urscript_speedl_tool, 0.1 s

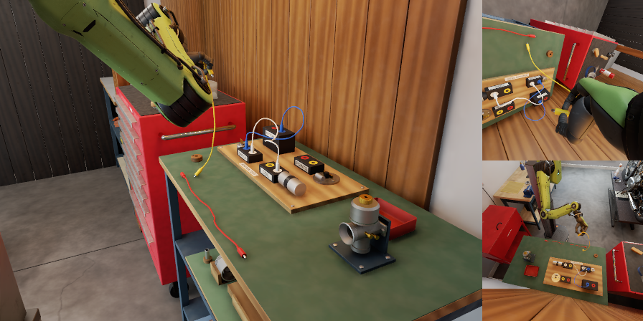R -85 153 1064, 89 35 30, -44 50 74, 0, tips 17 36 105, 18 58 107, 6 45 63, -10 43 55. Base. Camera 518, -1 38 93, 100 3 0

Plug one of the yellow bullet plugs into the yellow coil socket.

speedl(in_tool([0.002, 0.005, -0.003, 0.00, 0.00, 0.00]), a=5)
rq_move(255)
set_thumb([0.000, 0.000, 0.000])
set_index([0.000, 0.000, 0.000])
set_middle([0.000, 0.000, 0.000])
set_ring([0.000, 0.000, 0.000])
set_base([-0.046, -0.001, 0.25])
